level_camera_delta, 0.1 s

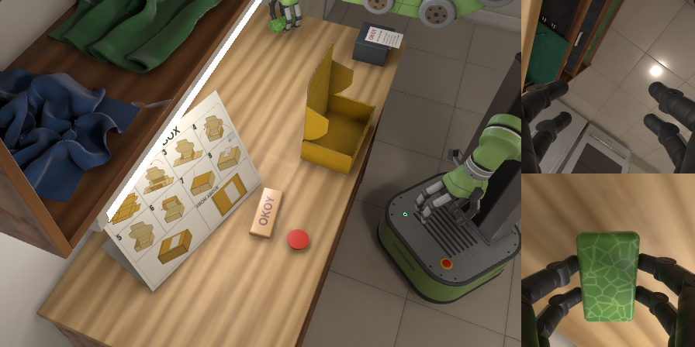R 86 1067 1428, -1 100 0, 52 1 -86, 49, tips 19 -32 146, 18 33 146, -18 33 146, -18 -33 146. L 427 1001 614, -27 95 -15, 95 29 13, 77, tips 18 47 146, 18 -46 146, -18 -46 147, -18 47 147. Base. Camera 1999, 0 81 59, 100 0 0

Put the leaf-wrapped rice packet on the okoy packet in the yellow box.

R512468473501500501485t500527491i500461485m500460484r500539485 L500500500500500500501t500499500i500500500m500500500r500500500 B500500500
